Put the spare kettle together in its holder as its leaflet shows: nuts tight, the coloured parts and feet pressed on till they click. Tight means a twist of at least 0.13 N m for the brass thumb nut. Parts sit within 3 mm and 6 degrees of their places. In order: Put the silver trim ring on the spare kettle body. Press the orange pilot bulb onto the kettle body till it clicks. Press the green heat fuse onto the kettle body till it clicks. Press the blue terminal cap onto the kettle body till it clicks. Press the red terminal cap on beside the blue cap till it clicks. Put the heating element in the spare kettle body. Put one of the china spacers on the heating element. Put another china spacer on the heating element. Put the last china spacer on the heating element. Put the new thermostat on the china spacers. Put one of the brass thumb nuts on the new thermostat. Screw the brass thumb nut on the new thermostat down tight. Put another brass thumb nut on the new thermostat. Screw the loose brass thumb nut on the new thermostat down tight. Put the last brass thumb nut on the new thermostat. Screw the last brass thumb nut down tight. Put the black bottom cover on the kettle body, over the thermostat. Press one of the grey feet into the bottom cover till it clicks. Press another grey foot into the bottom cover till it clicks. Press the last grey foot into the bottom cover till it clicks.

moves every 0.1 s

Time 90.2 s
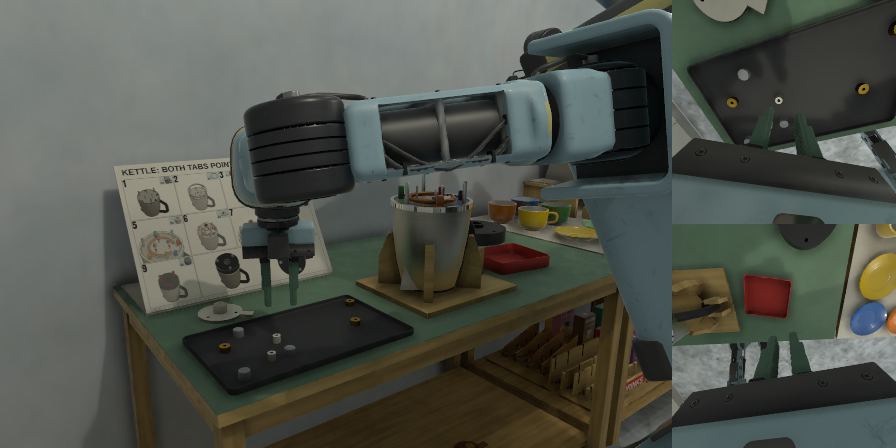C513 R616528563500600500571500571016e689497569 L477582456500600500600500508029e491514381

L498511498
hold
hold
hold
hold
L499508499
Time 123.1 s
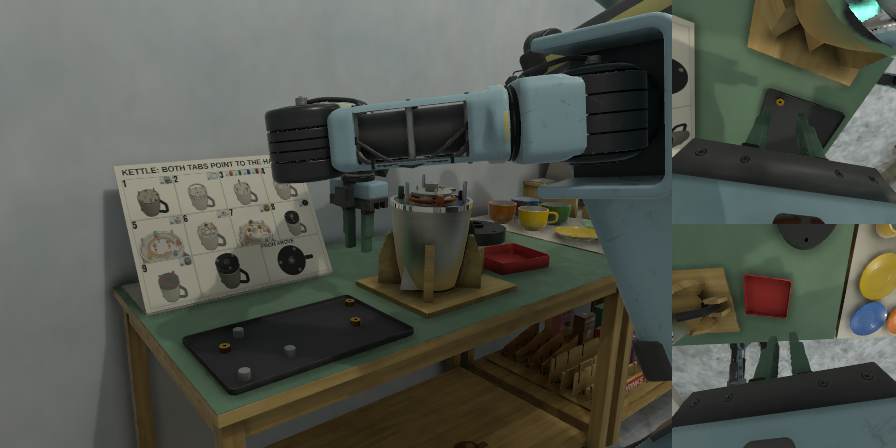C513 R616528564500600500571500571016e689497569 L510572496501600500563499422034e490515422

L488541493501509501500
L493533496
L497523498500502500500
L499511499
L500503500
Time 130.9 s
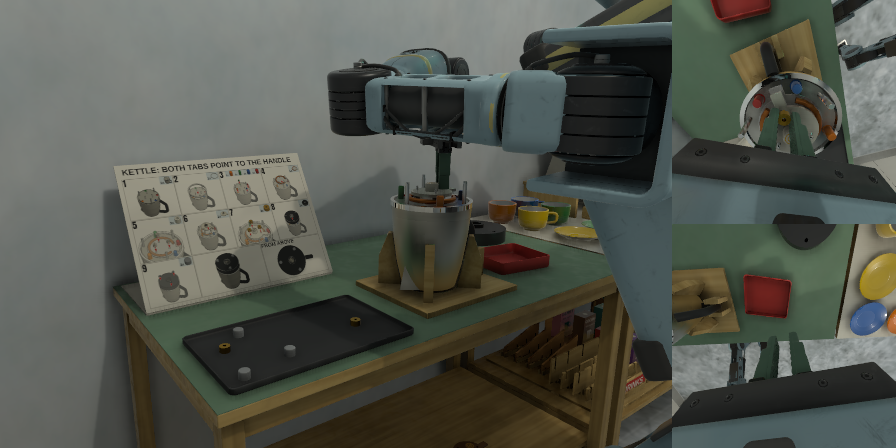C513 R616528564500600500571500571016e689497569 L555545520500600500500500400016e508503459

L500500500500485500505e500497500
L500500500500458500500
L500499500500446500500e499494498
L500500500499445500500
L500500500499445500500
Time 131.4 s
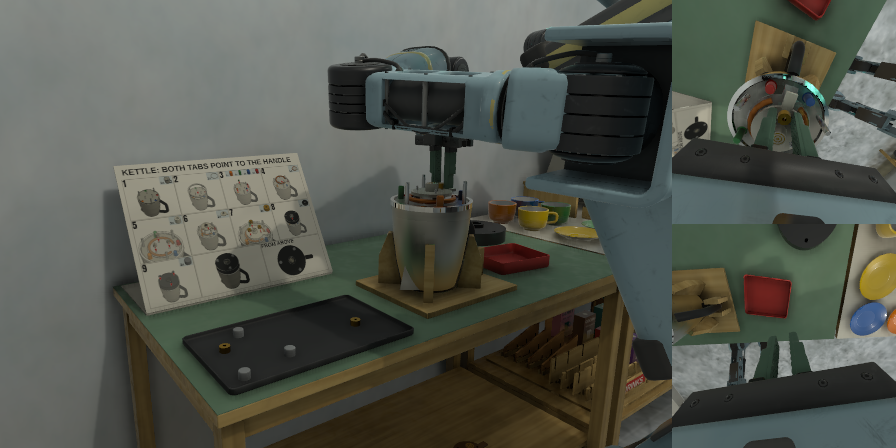C513 R616528563500600500571500571016e689497569 L555545520500600500570500429021e508501458

L500501500499449500500
L500500500500464500500
L500500500500484500491
L500500500500515500500e500497500
L500500500500542500500
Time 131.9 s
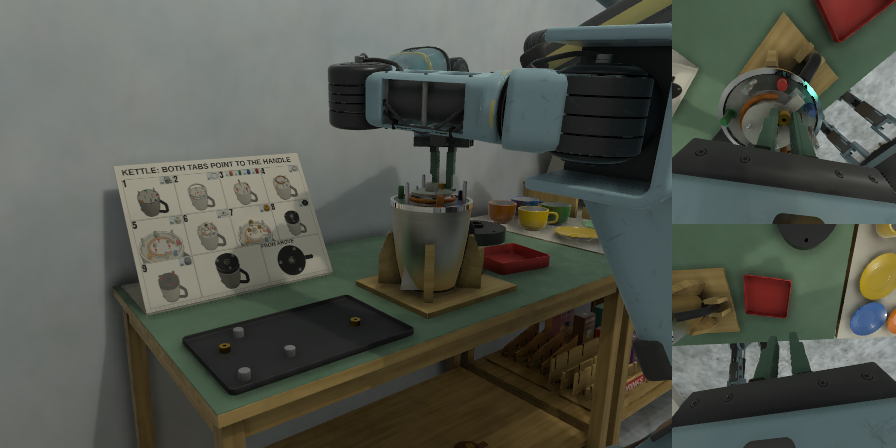C513 R616528563500600500571500571016e689497569 L555545520500600500585500447017e508500458

L500500500500554500500
L500500500501556500493
L500500500501555500504e500501500
L500500500501551500500
L500500500500536500500
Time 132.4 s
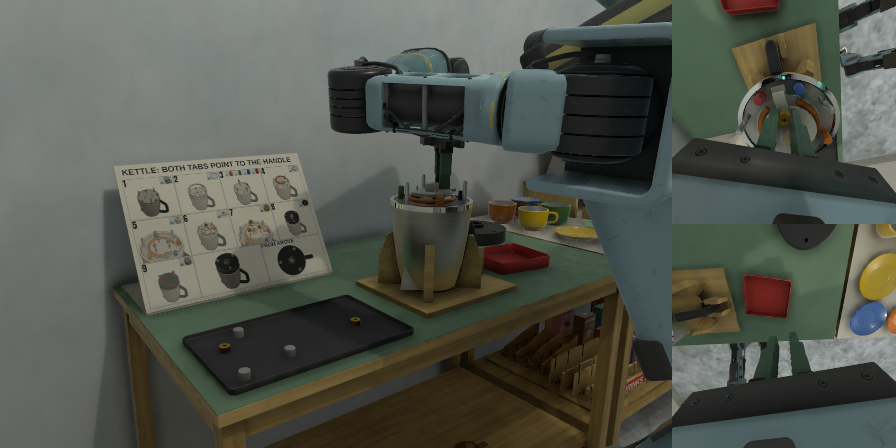C513 R616528564500600500571500571016e689497569 L555545520500600500504500400017e509502458

L500500500500516500514
L500500500500485500504
L500500500500458500500e500497500
L500500500500446500500
L500500500499444500500
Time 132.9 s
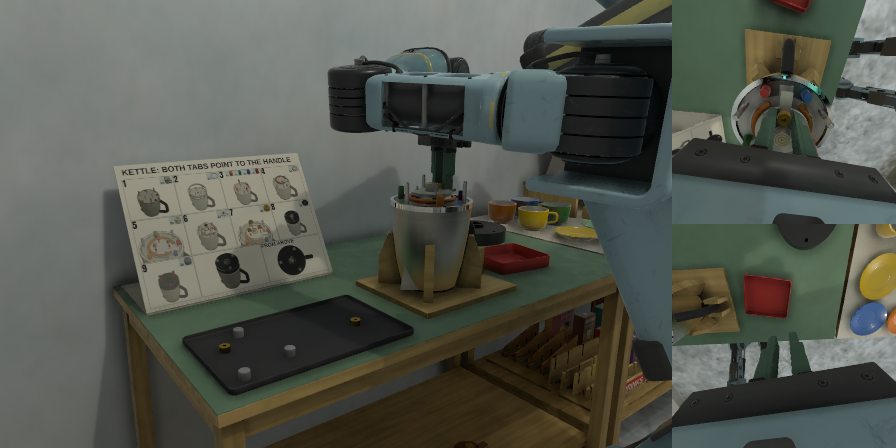C513 R616528563500600500571500571016e689497569 L555545520500600500554500416021e508501458

L500500500499445500500e499496498
L500500500500449500500
L500499500500464500500
L500500500500484500491
L500500500500515500500
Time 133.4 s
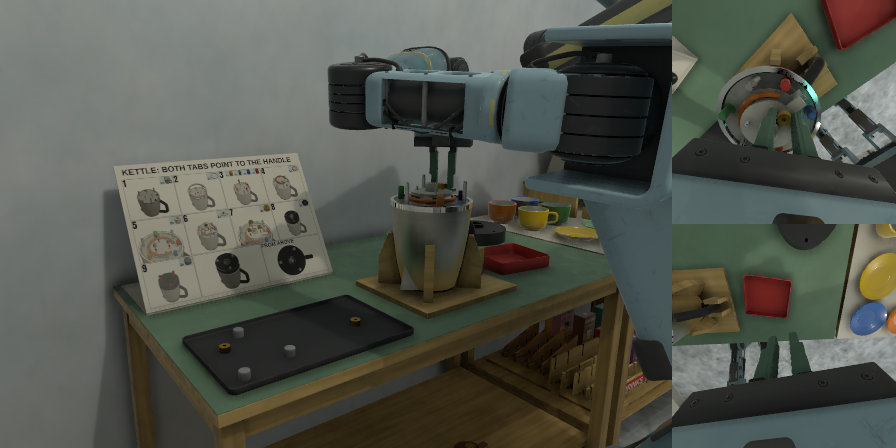C513 R616528563500600500571500571016e689497569 L555545520500600501592500462021e508500458

L500500500500542500500
L500500500500554500500e500501500
L500500500500556500500
L500500500501555500500
L500500500501551499500
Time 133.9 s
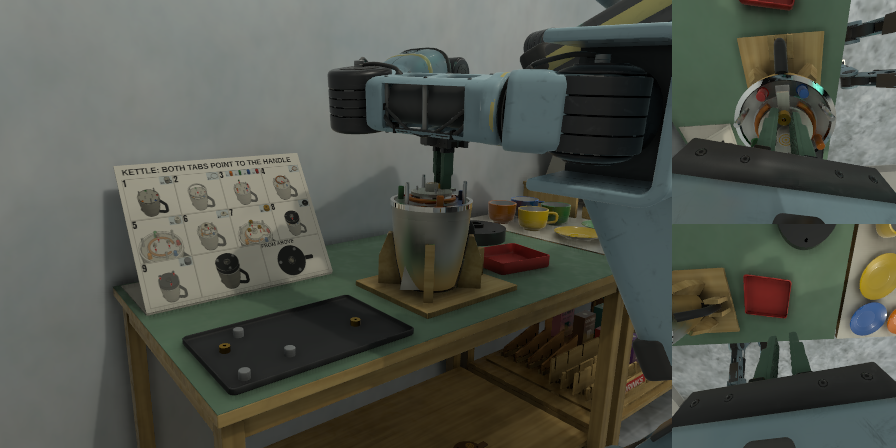C513 R616528564500600500571500571016e689497569 L555545520500600500519500402017e509502458

L500500500500536500493e500499500
L500500500500516500515
L500500500500485500504
L500500500500458500500
L500500500499446500500e499497498
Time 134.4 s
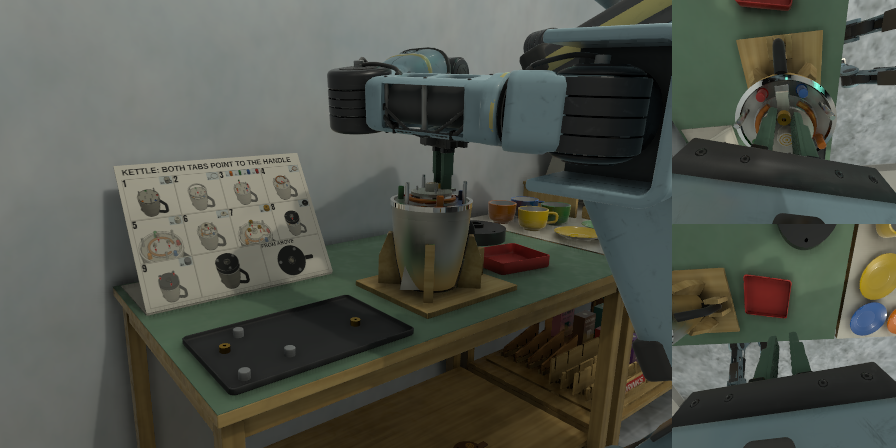C513 R616528564500600500571500571016e689497569 L555545520500600500535500406021e508502458

L500500500499444500500
L500500500499445501500
L500501500499449500500
L500500500500464500500e500496500
L500500500500484500491
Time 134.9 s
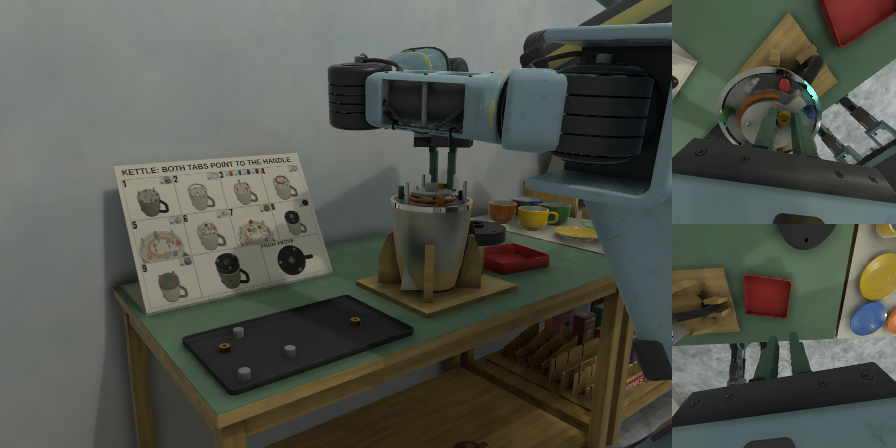C513 R616528564500600500571500571016e689497569 L555545520500600500593500464021e508501458

L500499500500515500500
L500500500501542500500
L500500500501554500500
L500500500500555500500e500501500
L500500500500555500495
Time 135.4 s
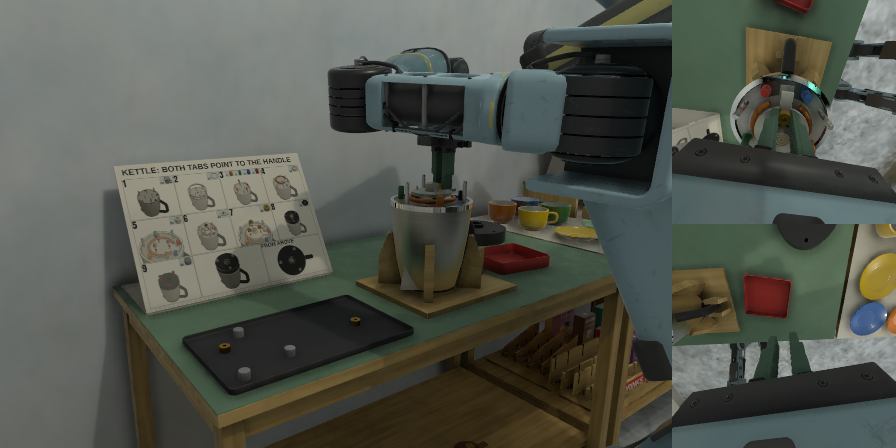C513 R616528564500600500571500571016e689497569 L555545520500600500539500408016e508501458

L500500500501552500500
L500500500500537500500
L500500500500516500514
L500500500500485500505e500497500
L500500500500458500500
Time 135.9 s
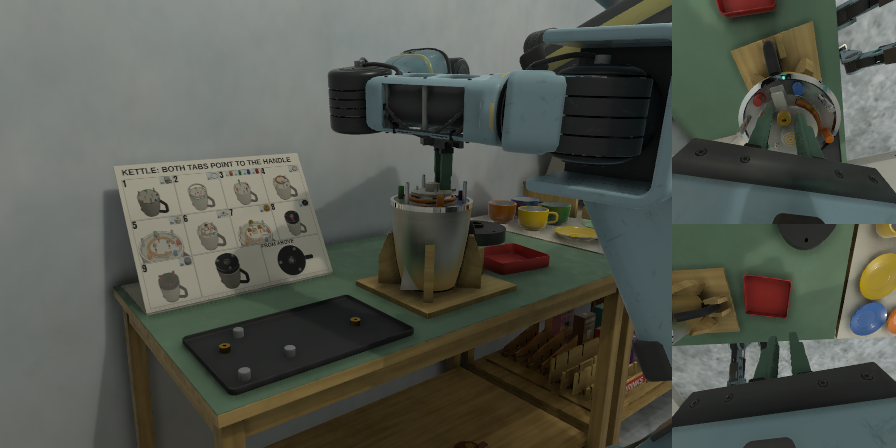C513 R616528563500600500571500571016e689497569 L555545520500600500515500401030e509502459

L500500500500446500500
L500500500499444500500e499496498
L500500500499445500500
L500500500500449500500
L500500500500464500500
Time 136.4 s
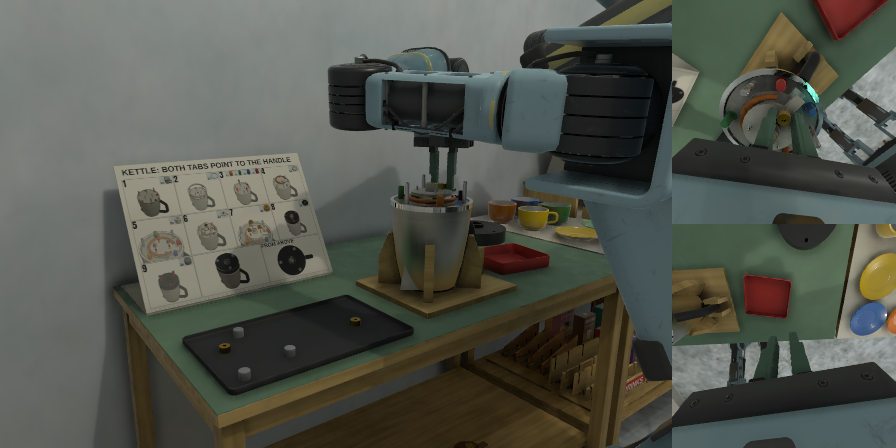C513 R616528564500600500571500571016e689497569 L555545520500600500591500458021e508501458

L500499500500484500491
L500500500500515500500
L500500500500542500500e500500500
L500500500500554500500
L500500500501556500493
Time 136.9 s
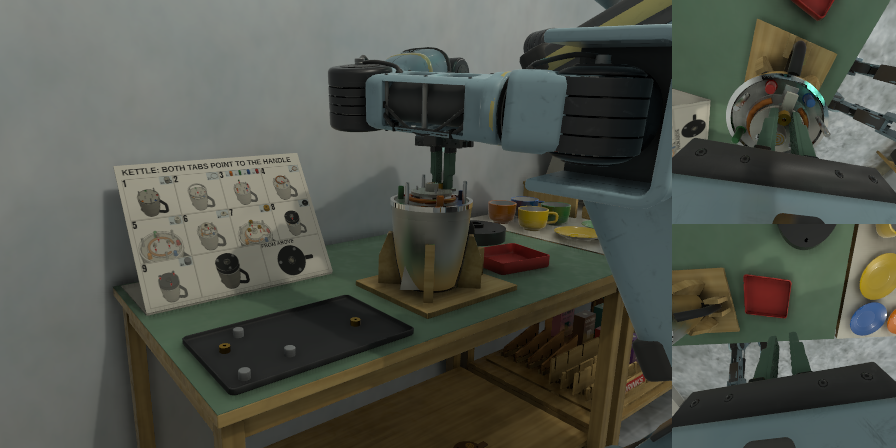C513 R616528564500600500571500571016e689497569 L555545520500600500556500417017e508501458

L500500500501555499504e500501500
L500500500500551499500
L500500499500536500500
L500500499500515500514
L500500500500485500504
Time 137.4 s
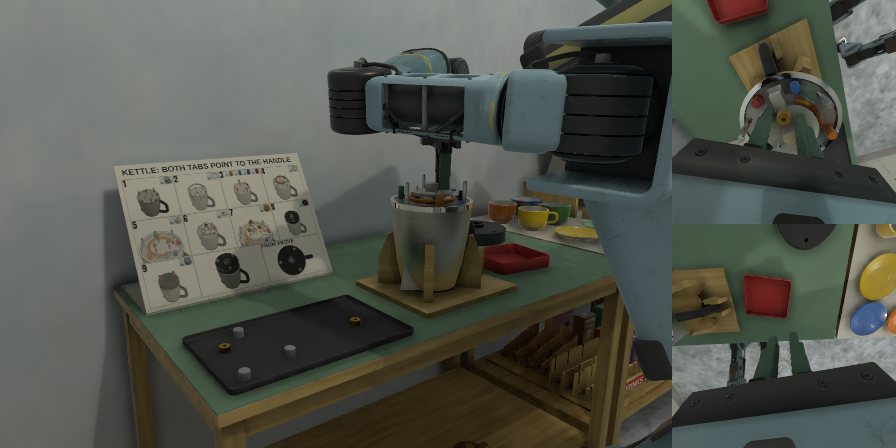C513 R616528564500600500571500571016e689497569 L555545520500600500500500400030e508502458

L500500500500458500500
L500500500500446500500e500496500
L500500500499444500500
L500499500499445500500
L500500500499449500500
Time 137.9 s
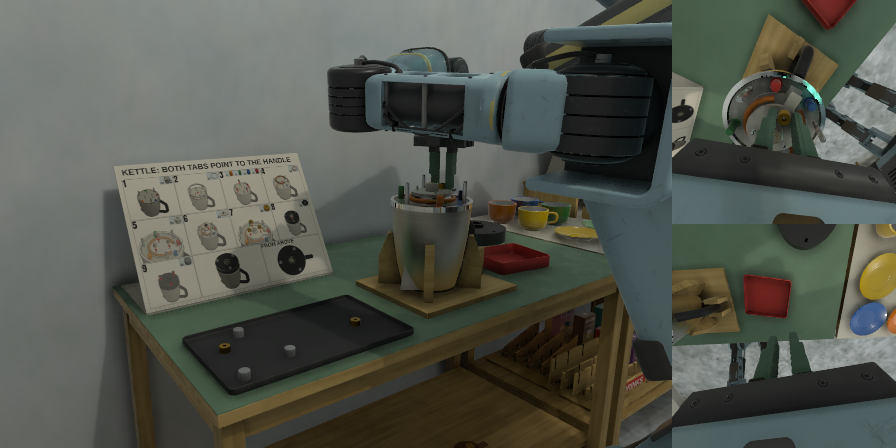C513 R616528564500600500571500571016e689497569 L555545520500600500583500444021e508501458

L500500500500464500500e500496500
L500500500500480500500
L500500500500492500500
hold
hold
hold
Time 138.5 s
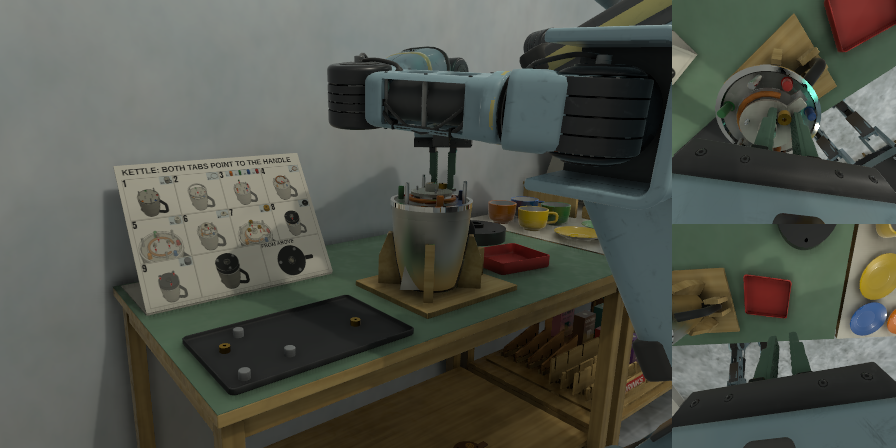C513 R616528564500600500571500571016e689497569 L555545520501600500595500468021e508500458

L500500500500523500491
L500500500500547500500
L500500500500555500500e501501501
L500500500501555500500
L500500500501555500495
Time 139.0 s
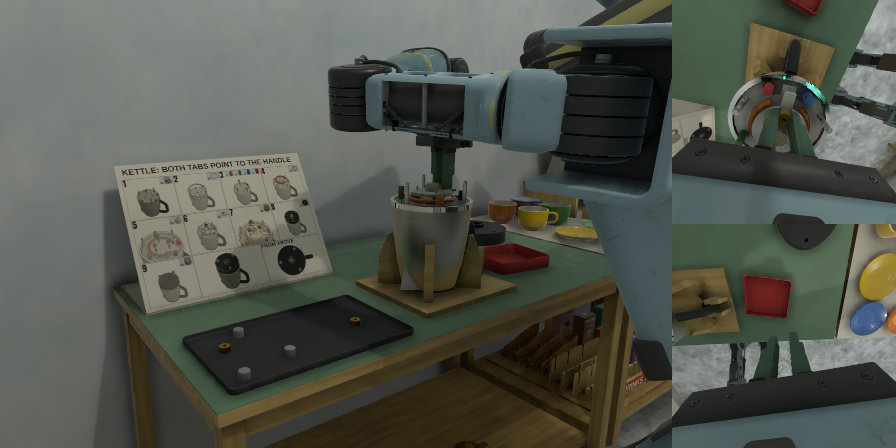C513 R616528564500600500571500571016e689497569 L555545520500600500548500412016e508501458

L500500500500552500500
L500500500500537500500
L500500500500516500515e500498500
L500500500500485500505
L500500500500458500500
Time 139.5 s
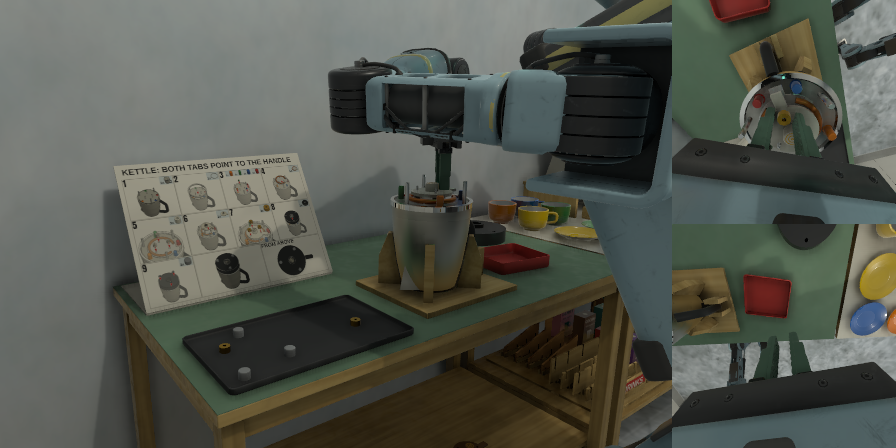C513 R616528564500600500571500571016e689497569 L555545520500600500506500400021e509502459

L500500500500446500500e500497500
L500500500500445500500
L500500500499445500500
L500500500499448500500e499496498
L500500500500463500500
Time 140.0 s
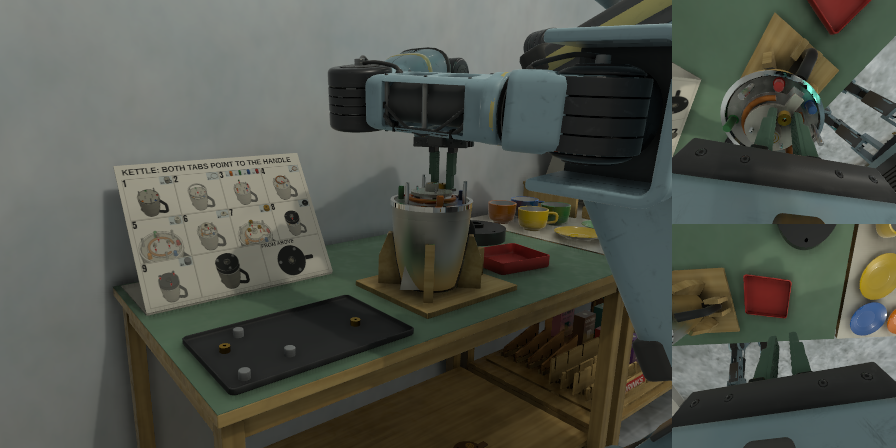C513 R616528564500600500571500571016e689497569 L555545520500600500587500452021e508501458

L500499500500484500491
L500500500500515500500
L500500500500542500500
L500500500501554500500
L500500500501556499500e500501500
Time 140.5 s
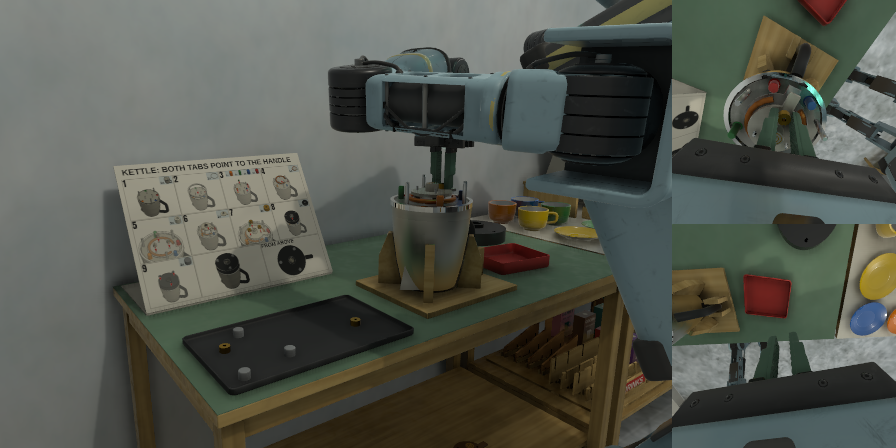C513 R616528564500600500571500571016e689497569 L555545520500600500565500424017e508502458

L500500500500555500493
L500500500500551500504
L500500500500537500500
L500500500500516500514
L500500500500485500504
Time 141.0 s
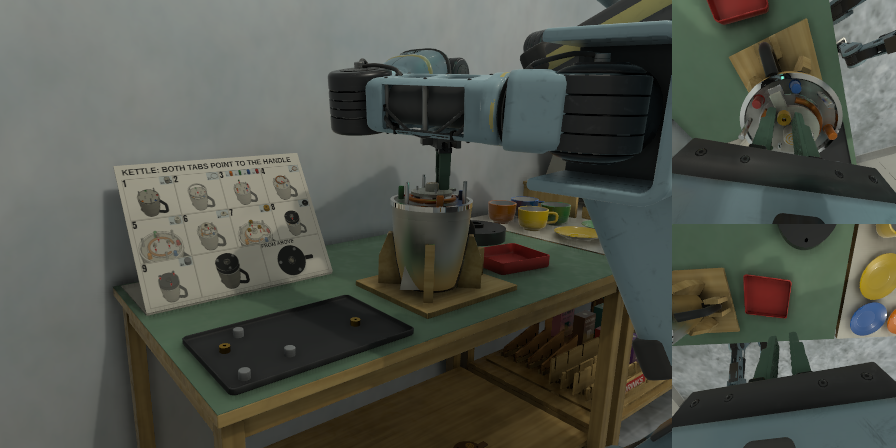C513 R616528564500600500571500571016e689497569 L555545520500600500496500400031e509502459

L500500500500458500500e499496499
L500500500500446500500
L500500500500445500500
L500500500499445500500e499497498
L500500500499449500500
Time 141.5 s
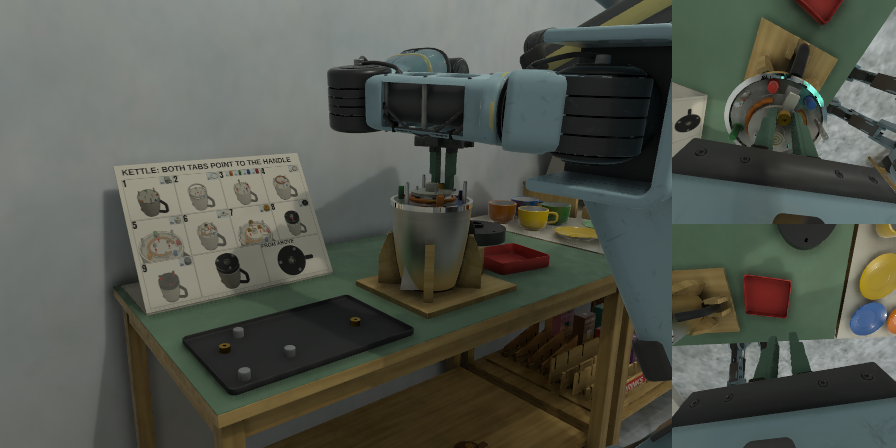C513 R616528563500600500571500571016e689497569 L555545520500600500577500436021e508501458

L500500500499464500500
L500500500500484500491
L500500500500515500500
L500500500501542500500
L500500500501554500500e500500500
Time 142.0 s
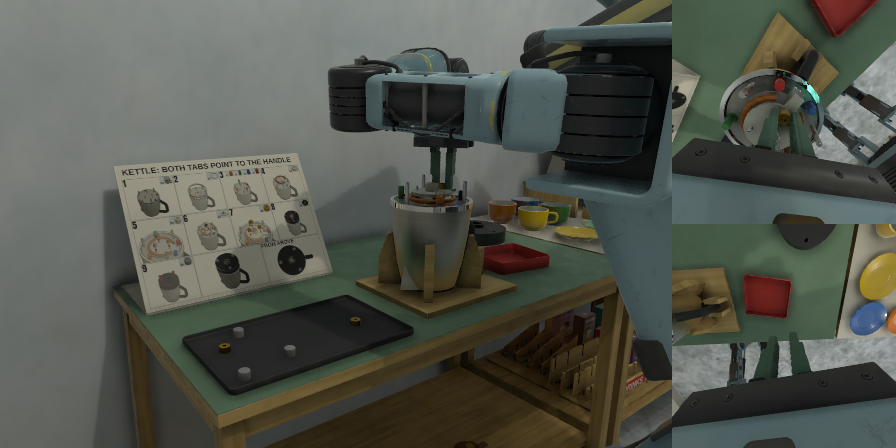C513 R616528563500600500571500571016e689497569 L555545520500600500579500439016e508502458

L500500500500556500494
L500500499500555500500
L500500499500551500500
L500500500500536500500
L500500500500516500515
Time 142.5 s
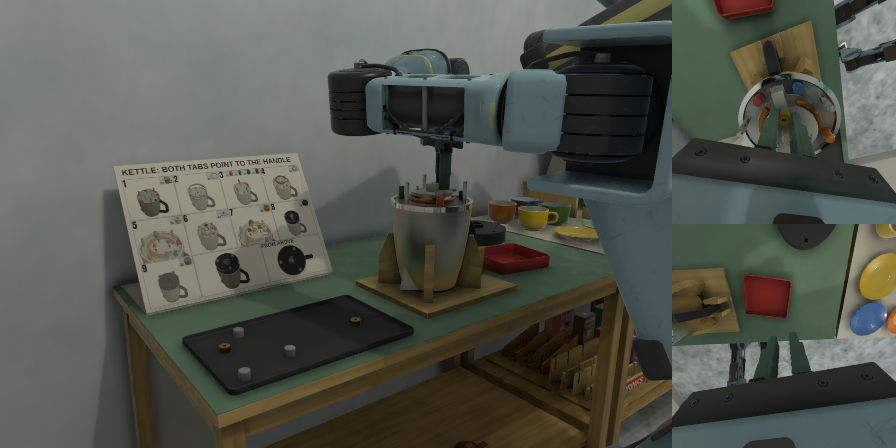C513 R616528564500600500571500571016e689497569 L555545520500600500500500400016e509503459

L500500500500485500505e500496500
L500500500500459500500
L500499500500446500500
L500500500500444500500e500497500
L500500500499445500500
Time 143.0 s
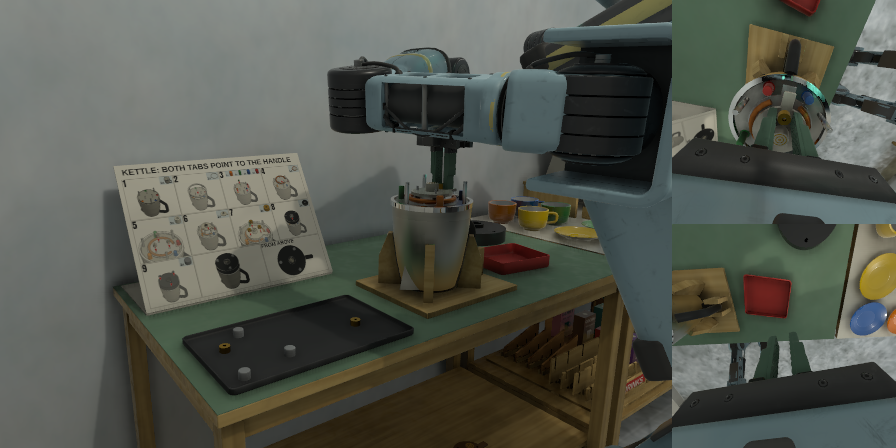C513 R616528564500600500571500571016e689497569 L555545520500600500563500422021e508501458

L500500500499449500500
L500500500500464500500
L500500500500484500491
L500500500500515500500e501498501
L500500500500542500500
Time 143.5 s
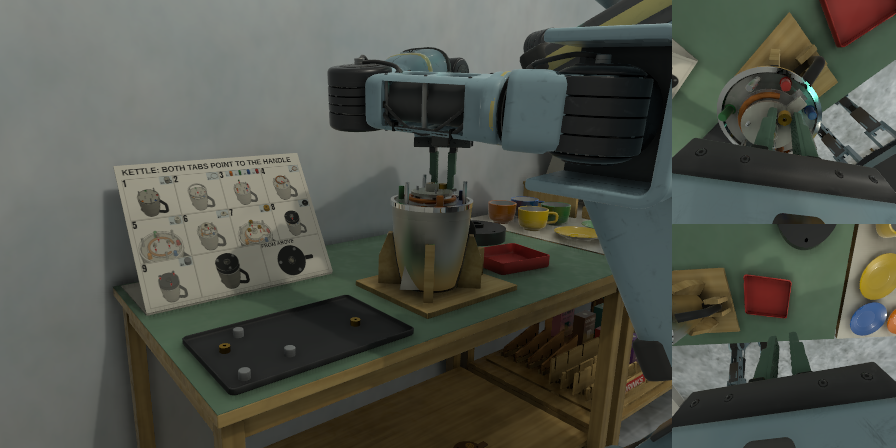C513 R616528563500600500571500571016e689497569 L555545520500600500589500455021e508501458

L500500500501554500500
L500500500501556499500e499502499
L500500500500555500500
L499500500500551500500
L500500500500536500500
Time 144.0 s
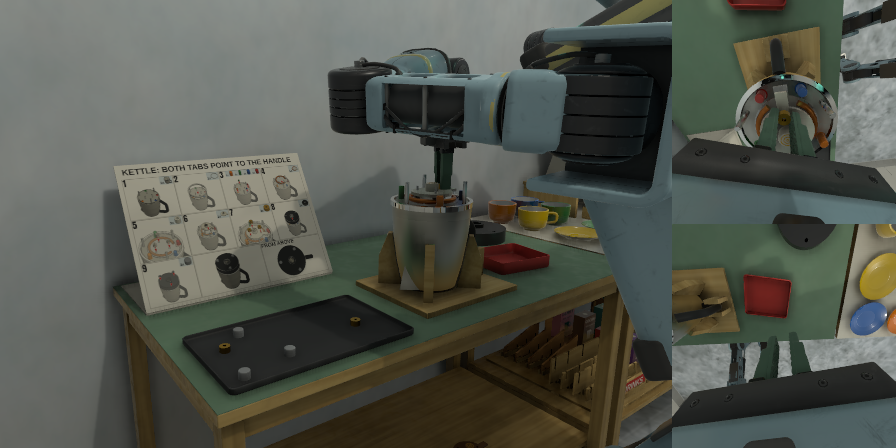C513 R616528564500600500571500571016e689497569 L555545520500600500510500401016e509502459

L500500500500515500505
L500500500500485500500
L500500500500459500500e500496500
L499500500500446501500
L500500500500444501500
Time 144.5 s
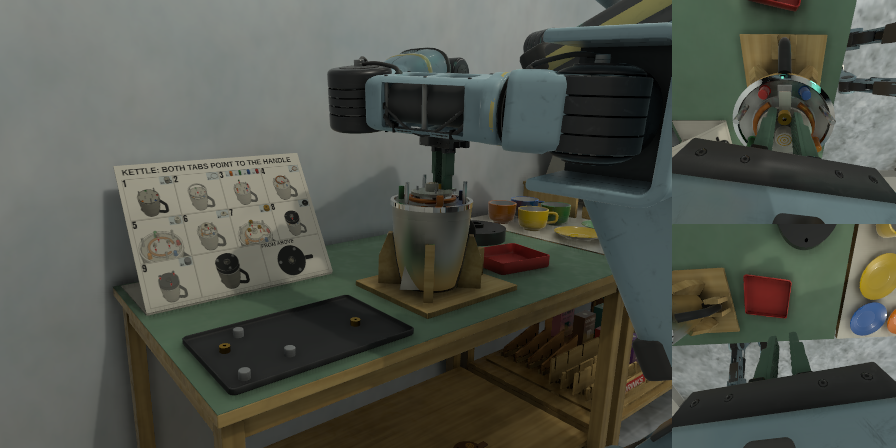C513 R616528564500600500571500571016e689497569 L555545520500600500545500411021e508502458

L500500500499445500500e500497500
L500500500499449499500
L500500500500464500500
L500500500500484500491
L500500500500515500500
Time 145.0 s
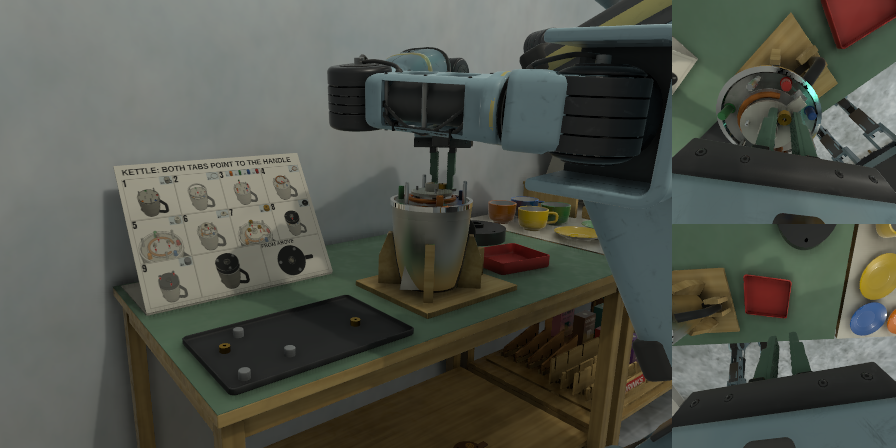C513 R616528563500600500571500571016e689497569 L555545520500600500593500465017e508501458

L500500500500542500500e500500500
L500500500500554500500
L500500500501556500493
L500500500501555499504e500502500
L500500500500551499500
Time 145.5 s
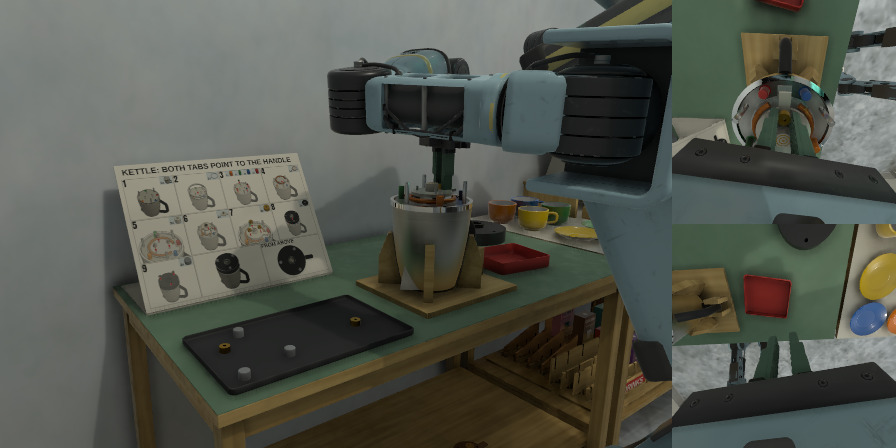C513 R616528564500600500571500571016e689497569 L555545520500600500529500404017e508502458

L500500500500537500500
L500500500500516500514
L500500500500485500504
L500500500500458500500e500496500
L500500500500446500500
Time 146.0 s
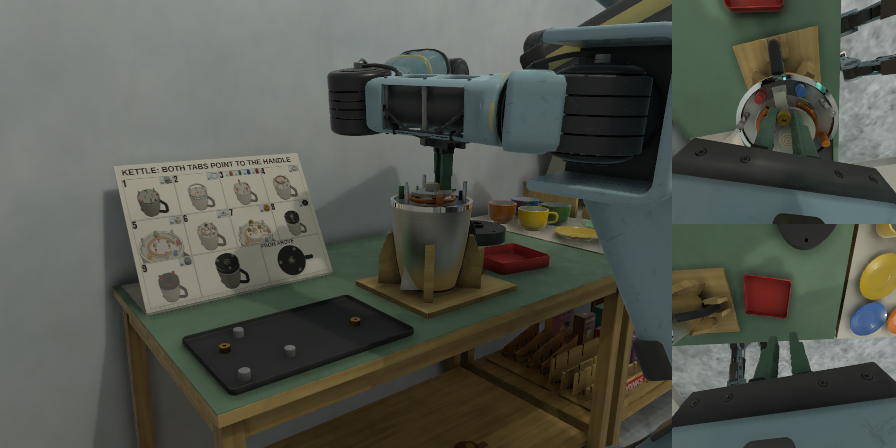C513 R616528564500600500571500571016e689497569 L555545520500600500526500403021e508502458

L500500500499444500500
L500500500499445500500
L500500500499449500500e501496501
L500500500499463500500
L499500500500480500500
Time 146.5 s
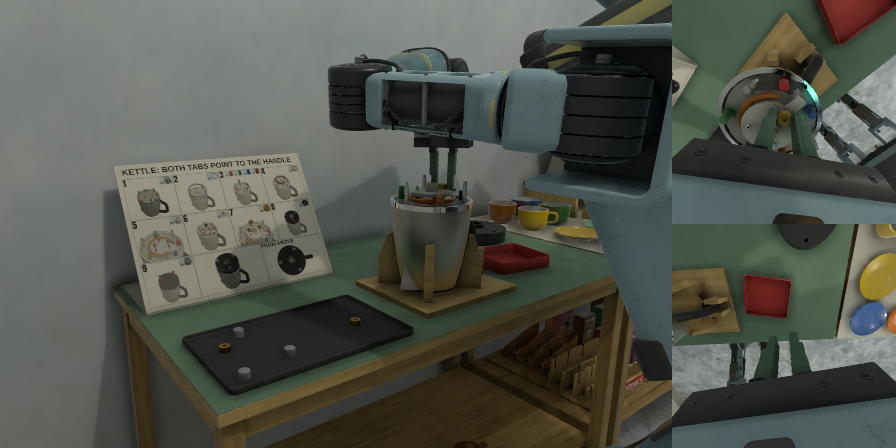C513 R616528564500600500571500571016e689497569 L555545520501600500592499462021e508501458

L500500500500492500500
hold
hold
hold
L500500500501524500491
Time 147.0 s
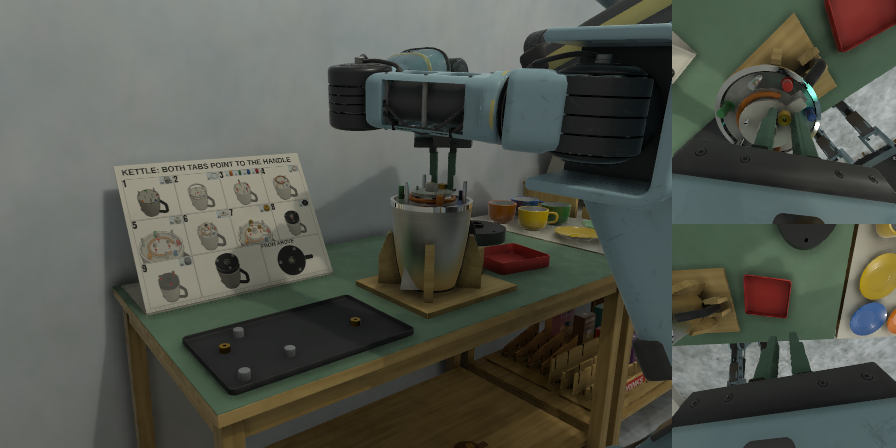C513 R616528564500600500571500571016e689497569 L555545520501600500594500465019e508501458

L500500500501547500500
L499500500500555500500e500500500
L499500500500555500500
L499500499501555500495
L500500500501552500500
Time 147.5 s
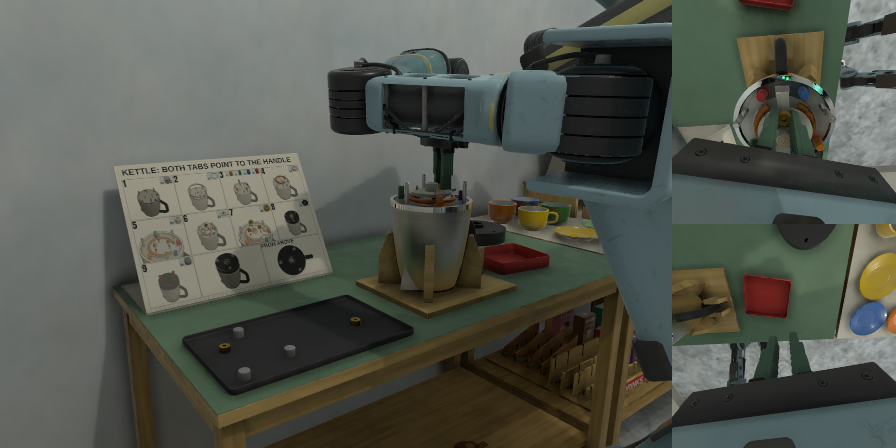C513 R616528564500600500571500571016e689497569 L555545520500600500519500402016e508502458

L500500500501536500500
L500500500500516500515
L499500500500485500505e500496500
L500500500500458500500
L500500500500446500500
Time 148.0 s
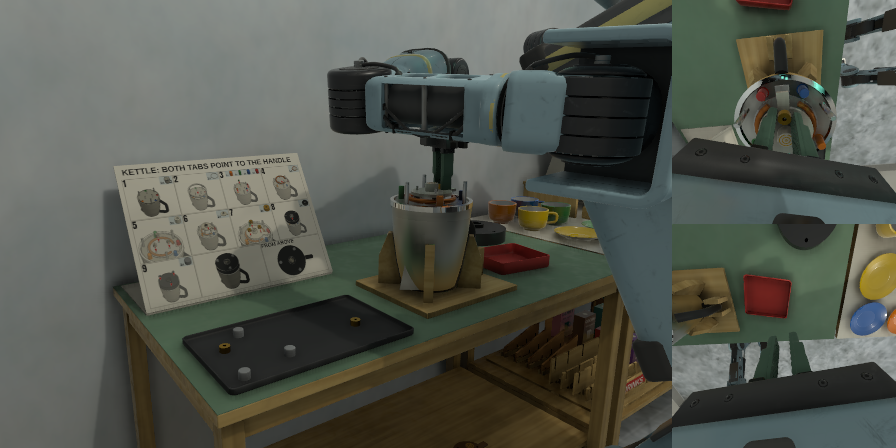C513 R616528563500600500571500571016e689497569 L555545520500600500536500407021e508502458

L500500500499445500500e499497498
L500500500499445500500
L500500500499449500500
L500501500500464500500
L500500500500484500491
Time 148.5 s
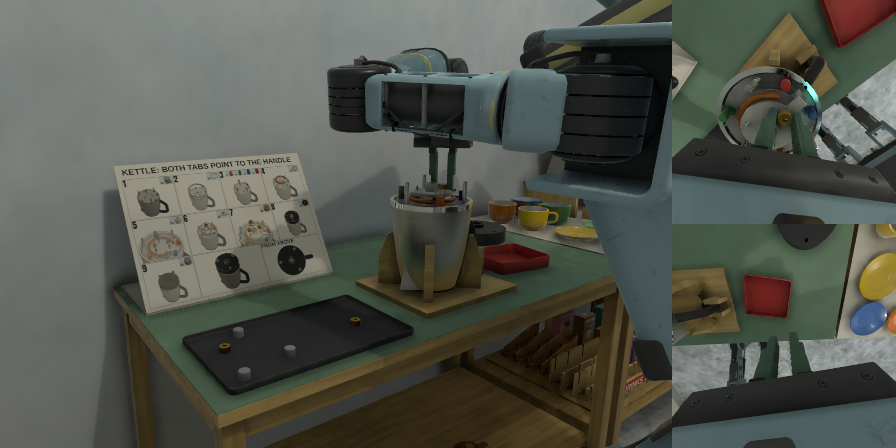C513 R616528564500600500571500571016e689497569 L555545520500600501593500464019e508501458

L500500500500515500500e500498500
L500500500500542500500
L500500500500554500500
L500500500501555500493e500501500
L500500500501555500504
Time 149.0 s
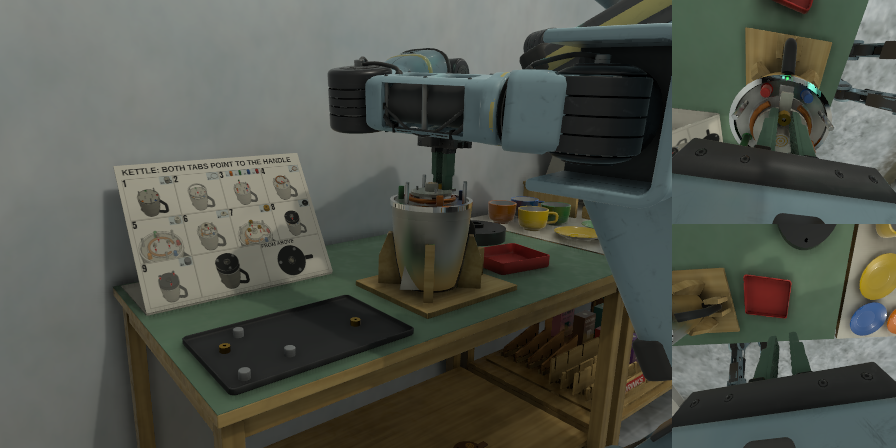C513 R616528564500600500571500571016e689497569 L555545520500600500538500408017e508502458

L500500500500551500500
L500500500500536500500
L500500500500516500515
L500500500500485500504
L500500500500458500500e498496497
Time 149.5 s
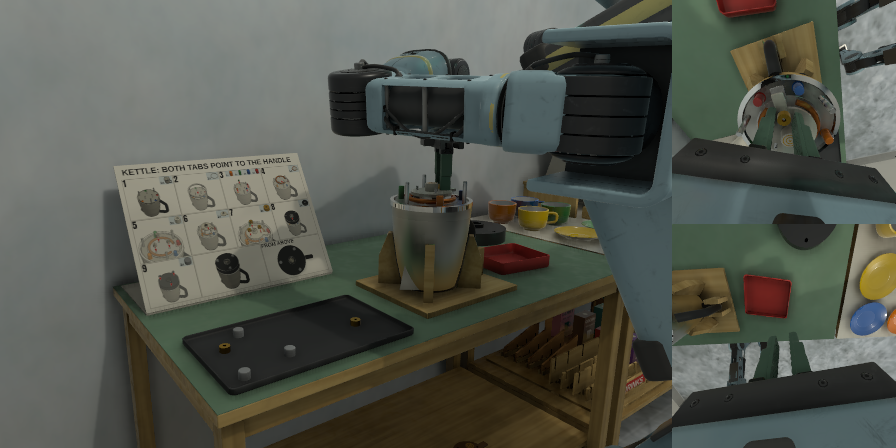C513 R616528564500600500571500571016e689497569 L555546520500600500516500401021e509503459

L499499500500446500500
L500499500500445500500
L500501500499445500500
L500500500499449500500e500496500
L500500500500464500500
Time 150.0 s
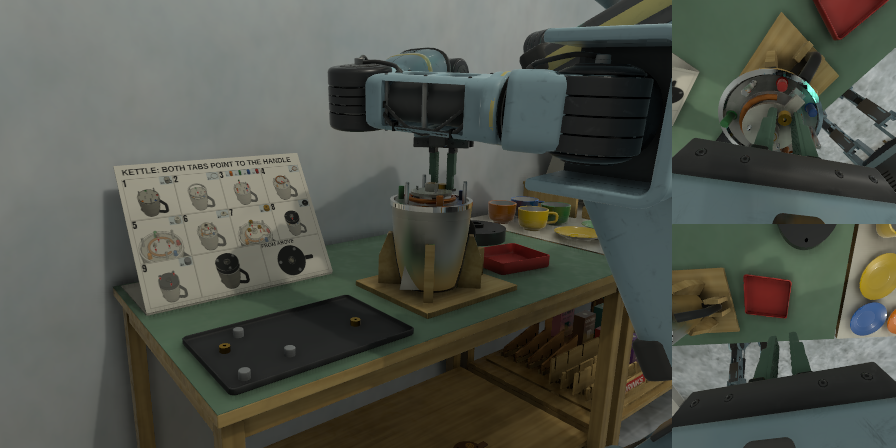C513 R616528564500600500571500571016e689497569 L555545520500600500587500452021e508501458

L500500499500484500491
L500500500500515500500
L500500500500542500500
L500500500500554500500e501501501
L500500500501556499495
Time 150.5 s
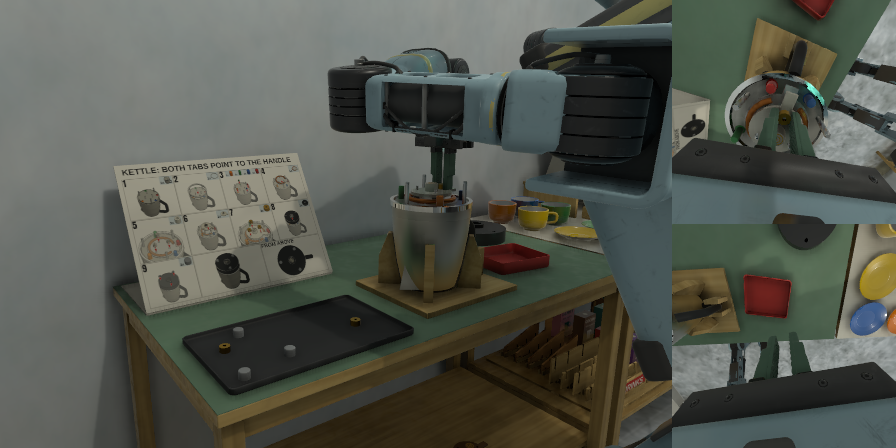C513 R616528564500600500571500571016e689497569 L555545520500600500556500417016e508501458

L500500500501555499500
L500500500500551500500
L500500500500536500500e501499501
L500500500500516500515
L500500500500485500505
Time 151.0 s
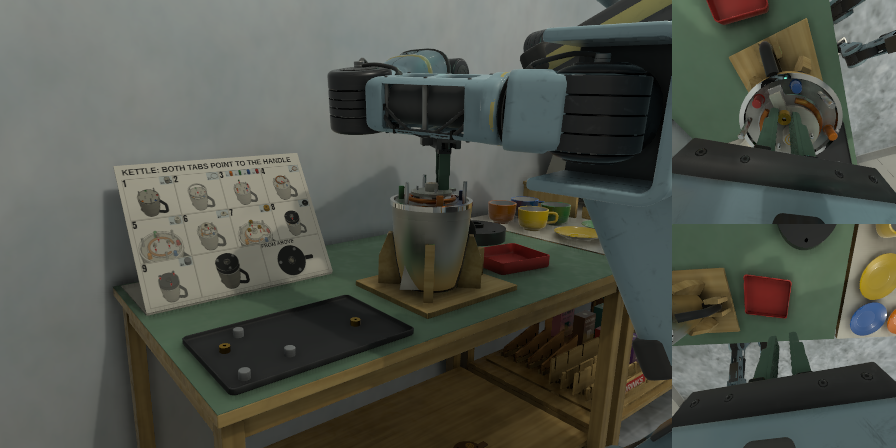C513 R616528564500600500571500571016e689497569 L555546520500600500499500400024e509502458

L500500500500458500500
L500500500500446500500e499497499
L500500500499445500500
L500499500499445500500
L500499500499448500500
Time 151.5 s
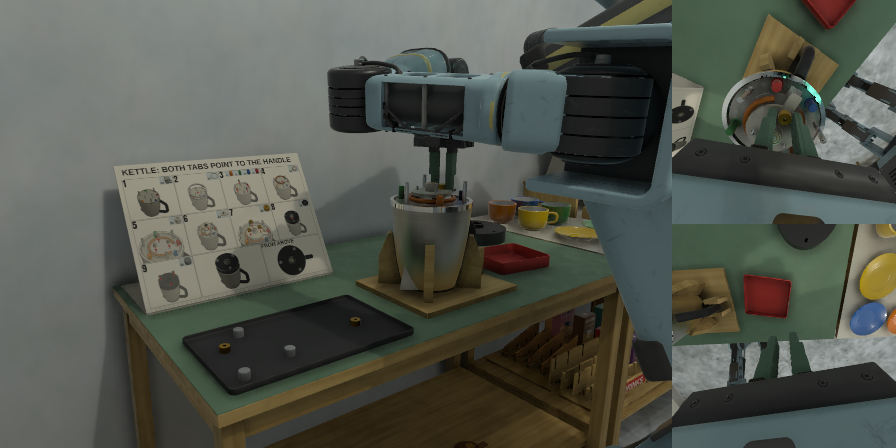C513 R616528564500600500571500571016e689497569 L555545520500600500583500444021e508502458

L500500500500464500500e501496501
L500501500500484500491
L500500500500515500500
L500500500500542500500
L500500500500554500500
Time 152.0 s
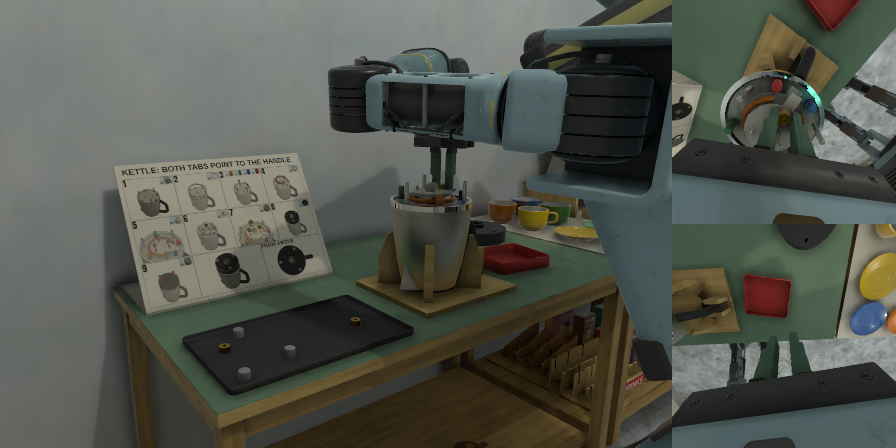C513 R616528564500600500571500571016e689497569 L555545520500600500572500431017e508501458

L500500500501555500493e500501500
L500500500501555499504
L499500500500552499500
L499500500500536500500
L500500500500515500515
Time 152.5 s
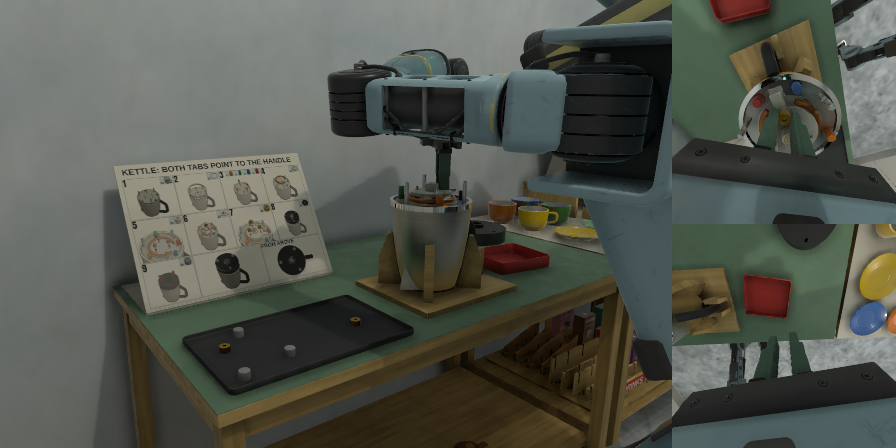C513 R616528564500600500571500571016e689497569 L555545520500600500497500400024e509503459

L500500500500485500504e500496500
L500500500500459501500
L500500500500446501500
L500500500499444500500
L500500500499445500500e499495498
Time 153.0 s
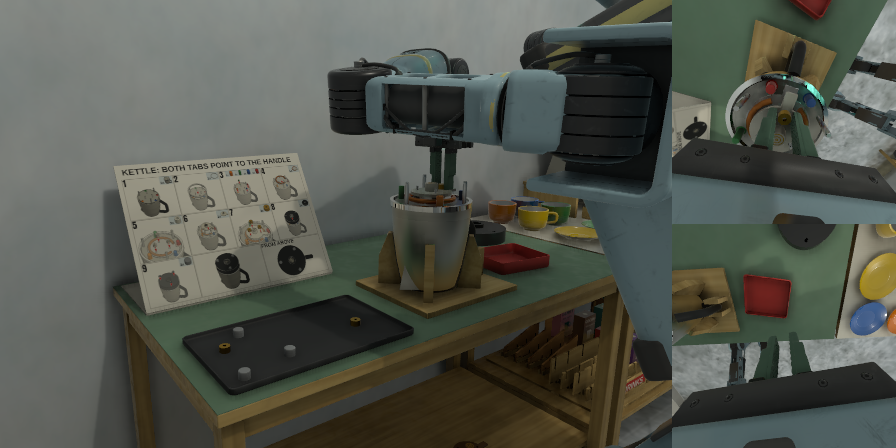C513 R616528564500600500571500571016e689497569 L555545520500600500570500429021e508502458

L500500500500449500500
L500500500500464500500
L500500500500484500491
L500500500500515500500
L500500500500542500500
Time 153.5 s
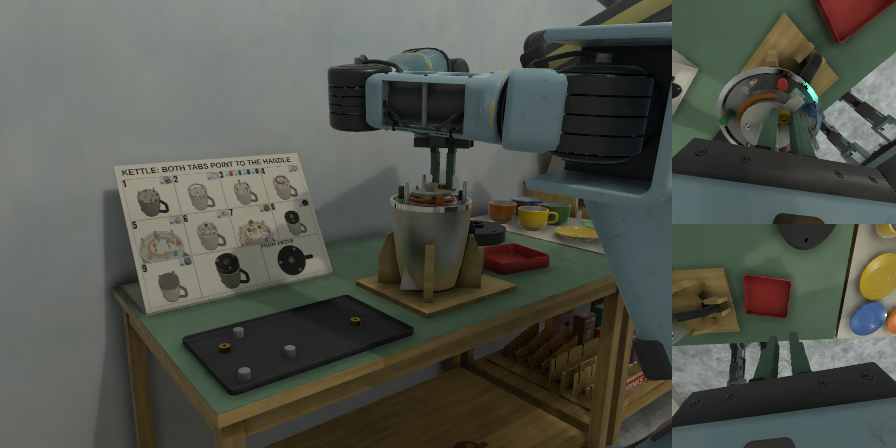C513 R616528564500600500571500571016e689497569 L555546520500600500585500447016e508501458

L500500500500554500500
L500500500500556500494e500500500
L500500500500555499500
L500500499501551499500
L500500499501536500500
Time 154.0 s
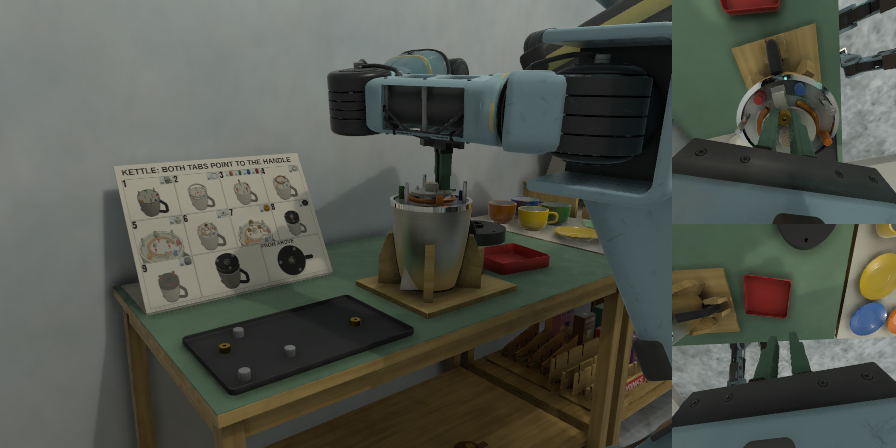C513 R616528564500600500571500571016e689497569 L555545520500600500504500400016e508503458

L500500500500516500515
L500500500500485500505e500497500
L500500500500459500500
L500500500499446500500
L500500500499444500500e501497501
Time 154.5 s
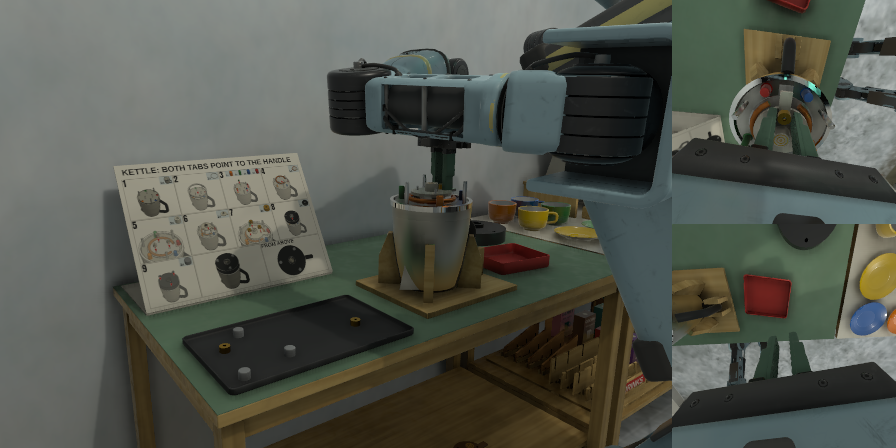C513 R616528563500600500571500571016e689497569 L555546520501600500554500416021e508502458

L500500500499445501500
L500500500500449501500
L500500500500464500500
L500500500500480499500
L500500500500492500500
